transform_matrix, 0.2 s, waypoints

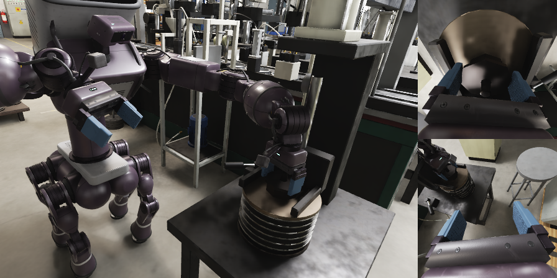R 721 -185 357, 74 34 -58, 42 -91 0, 93. L 934 152 185, 2 1 -100, -97 24 -2, 88. Camera 1183 -415 573, -61 66 -43, 72 70 6
right matrix: 0.524 0.417 0.742 0.721 0.243 -0.909 0.339 -0.185 0.816 0.003 -0.578 0.357; gripper: 0.093
left matrix: -0.244 -0.970 0.019 0.934 -0.970 0.244 0.008 0.152 -0.013 -0.017 -1.000 0.185; gripper: 0.088

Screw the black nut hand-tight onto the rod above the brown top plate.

right matrix: 0.524 0.417 0.743 0.721 0.243 -0.909 0.338 -0.186 0.816 0.003 -0.578 0.358
left matrix: -0.618 -0.786 -0.001 0.929 -0.786 0.618 0.012 0.153 -0.009 0.009 -1.000 0.186; gripper: 0.078
